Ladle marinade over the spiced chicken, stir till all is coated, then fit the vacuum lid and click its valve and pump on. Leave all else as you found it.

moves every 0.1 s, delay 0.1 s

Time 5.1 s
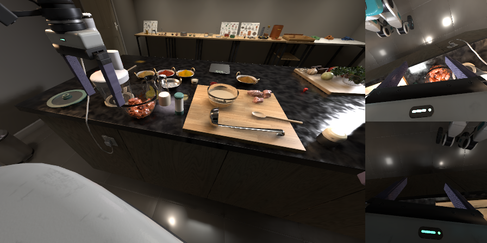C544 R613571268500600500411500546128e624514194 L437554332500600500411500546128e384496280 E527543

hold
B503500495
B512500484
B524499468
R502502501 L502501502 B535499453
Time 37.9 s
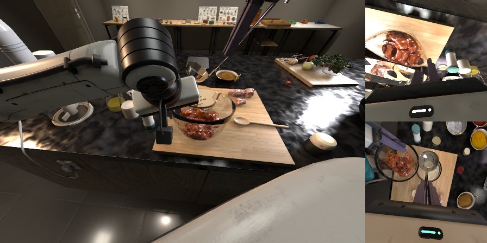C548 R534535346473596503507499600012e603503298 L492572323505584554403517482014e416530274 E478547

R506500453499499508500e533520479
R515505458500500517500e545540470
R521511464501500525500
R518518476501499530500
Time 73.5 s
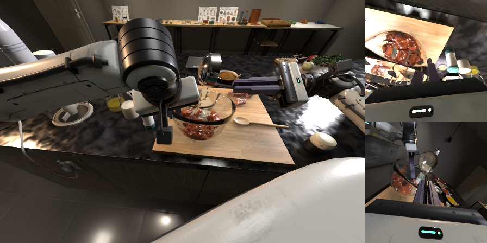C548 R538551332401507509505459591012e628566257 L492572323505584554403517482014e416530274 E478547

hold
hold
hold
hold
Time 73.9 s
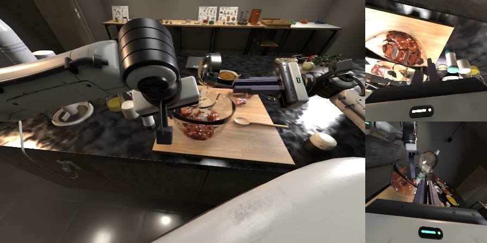C548 R538551332401507509505459591012e628566257 L492572323505584554403517482014e416530274 E478547

hold
hold
hold
hold
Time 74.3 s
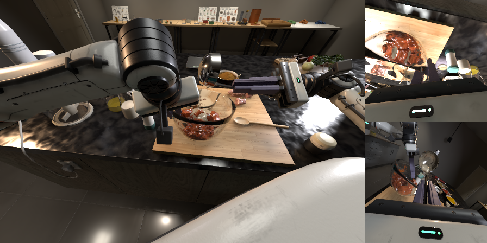C548 R538551332401507509505459591012e628566257 L492572323505584554403517482014e416530274 E478547

hold
hold
hold
hold
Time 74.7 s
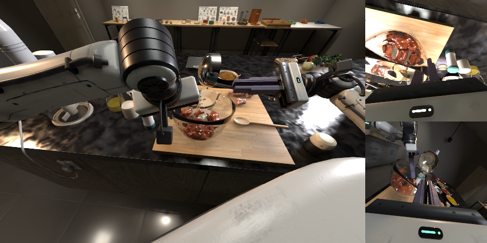C548 R538551332401507509505459591012e628566257 L492572323505584554403517482014e416530274 E478547

hold
hold
hold
hold
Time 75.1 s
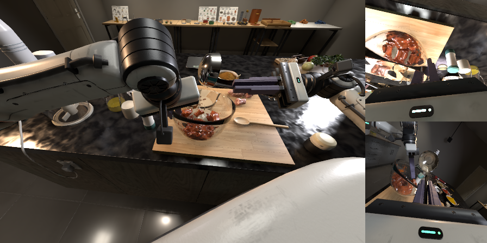C548 R538551332401507509505459591012e628566257 L492572323505584554403517482014e416530274 E478547

hold
hold
hold
hold
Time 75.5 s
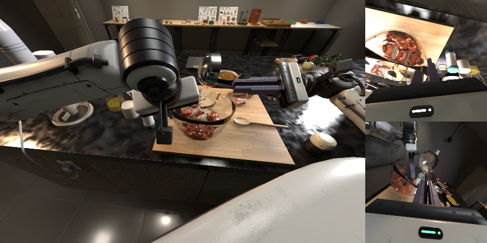C548 R538551332401507509505459591012e628566257 L492572323505584554403517482014e416530274 E478547

hold
hold
hold
hold
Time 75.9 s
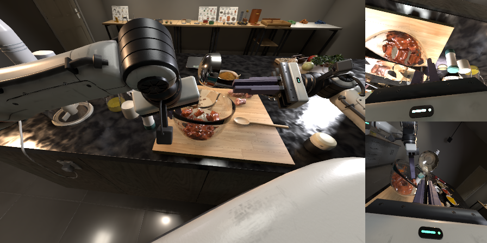C548 R538551332401507509505459591012e628566257 L492572323505584554403517482014e416530274 E478547

hold
hold
hold
hold
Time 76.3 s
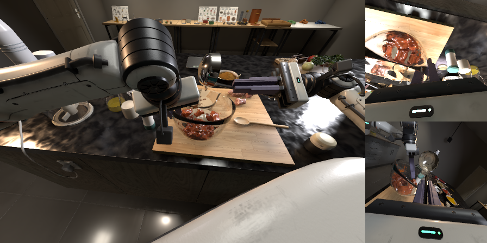C548 R538551332401507509505459591012e628566257 L492572323505584554403517482014e416530274 E478547

hold
hold
hold
hold
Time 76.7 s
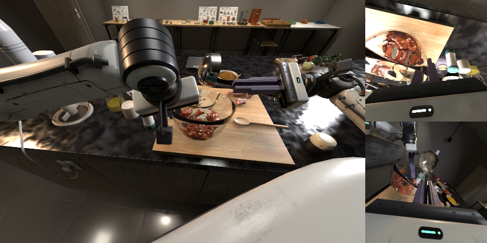C548 R538551332401507509505459591012e628566257 L492572323505584554403517482014e416530274 E478547

hold
hold
hold
hold
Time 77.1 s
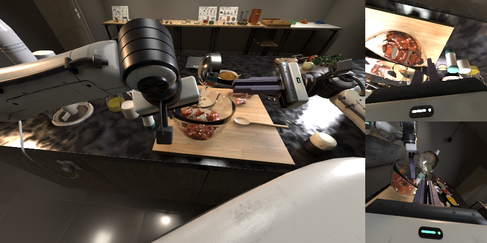C548 R538551332401507509505459591012e628566257 L492572323505584554403517482014e416530274 E478547

hold
hold
hold
hold
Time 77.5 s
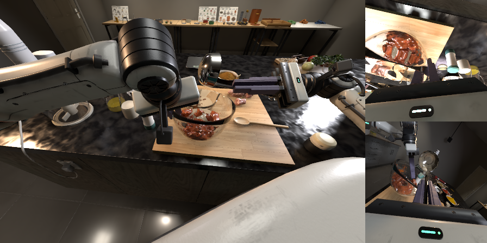C548 R538551332401507509505459591012e628566257 L492572323505584554403517482014e416530274 E478547

hold
hold
hold
hold
